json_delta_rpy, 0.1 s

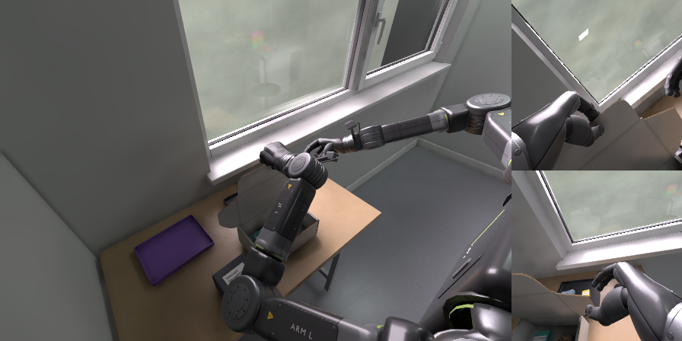R 559 -169 228, 22 73 -64, 96 -29 0, 34, tips 15 22 125, 23 71 125, 6 71 125, -10 40 67, -21 39 60. L 567 9 300, 50 -11 -86, -84 18 -51, 0, tips 15 -40 124, 21 -54 125, 8 -52 124, -10 -42 56, -22 -42 51. Base. Camera 124 411 774, 62 -46 -64, -63 -78 -5

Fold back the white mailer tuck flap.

{"left": {"position": {"x": -2.5, "y": 0.0, "z": -1.3}, "rotation": {"roll": -0.2, "pitch": -2.7, "yaw": 0.1}, "thumb": {"thumb_x": -0.9, "thumb_y": -0.2, "thumb_z": 0.2}}}
